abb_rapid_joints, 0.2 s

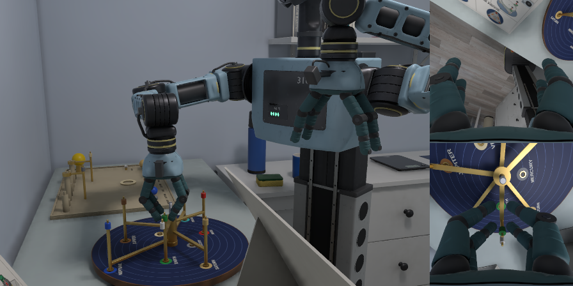R joints 80 23 -82 86 82 -93 -70, 494 -55 120, -2 2 -100, -68 73 3, 14, tips 19 -15 131, 19 15 131, -19 15 131, -19 -15 131. L joints 114 69 -85 120 -68 108 -35, 372 263 306, 0 0 -100, 0 -100 0, 112, tips 19 66 131, 19 -66 131, -19 -66 131, -19 66 131. Torso joints 721. Base. Camera 1007 615 448, -69 -70 -21, -71 70 0
T_ROB_R: MoveAbsJ [79.9,23.0,-81.7,86.4,81.9,-92.9,-70.4], vmax, fine, tool0;
T_ROB_R: g_MoveTo 14.2;
T_ROB_R: Set_thumb [18.8,-15.1,130.9];
T_ROB_R: Set_index [18.6,15.3,131.3];
T_ROB_R: Set_middle [-18.6,15.4,131.3];
T_ROB_R: Set_ring [-18.6,-15.2,131.1];
T_ROB_L: MoveAbsJ [113.7,68.8,-85.2,120.1,-68.3,108.4,-34.7], vmax, fine, tool0;
T_ROB_L: g_MoveTo 111.7;
T_ROB_L: Set_thumb [18.6,66.1,131.0];
T_ROB_L: Set_index [18.6,-66.1,131.1];
T_ROB_L: Set_middle [-18.6,-66.1,131.1];
T_ROB_L: Set_ring [-18.6,66.1,131.0];
Set_torso [721.3];
Set_base [0.0,0.0,0.0];

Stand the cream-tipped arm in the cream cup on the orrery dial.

T_ROB_R: MoveAbsJ [83.9,29.4,-79.5,92.3,86.3,-96.9,-67.2], vmax, fine, tool0;
T_ROB_R: g_MoveTo 15.0;
T_ROB_R: Set_thumb [18.8,-14.8,130.5];
T_ROB_R: Set_index [18.6,15.9,131.1];
T_ROB_R: Set_middle [-18.6,15.2,131.0];
T_ROB_R: Set_ring [-18.6,-15.1,130.8];
T_ROB_L: MoveAbsJ [113.8,68.7,-85.2,120.1,-68.3,108.5,-34.6], vmax, fine, tool0;
Set_base [-0.1,0.1,0.0];
